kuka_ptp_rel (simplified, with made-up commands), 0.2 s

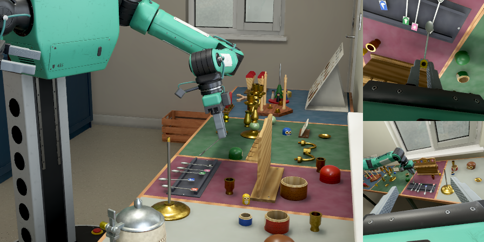R joints -5 24 50 142 -77 89 -19, 369 -326 364, 62 76 -23, 75 -65 -12, 110. L joints 56 34 -69 108 49 -97 95, 575 149 118, 24 9 -97, -50 86 -5, 15. Torso joints 613. Camera 1446 -1033 566, -63 73 -27, 76 65 -1

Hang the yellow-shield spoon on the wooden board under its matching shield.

L: PTP_REL {A1 1.57, A2 -2.43, A3 -3.19, A4 0.01, A5 -8.46, A6 -0.98, A7 1.77}
L: GRIP(9.8)
